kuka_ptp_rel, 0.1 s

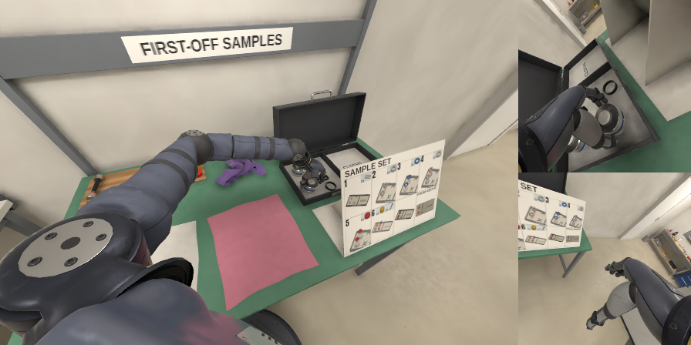R joints 2 77 45 115 84 -103 16, 387 -472 1225, 0 0 -100, 100 0 0, 96, tips 15 -12 123, 21 106 124, 4 106 125, -13 107 122, -28 104 102. L joints 74 32 -92 76 70 -41 14, 648 110 897, 0 0 -100, -81 59 0, 69, tips 15 -5 125, 24 -88 125, 6 -89 125, -10 -40 66, -21 -39 59. Torso joints 747. Base. Head 32 46. Camera 119 42 1460, 59 36 -72, 52 -85 0

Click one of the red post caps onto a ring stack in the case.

L: PTP_REL {A1 0.56, A2 0.49, A3 0.28, A4 0.85, A5 0.18, A6 -0.74, A7 0.18}
L: GRIP(69.3)
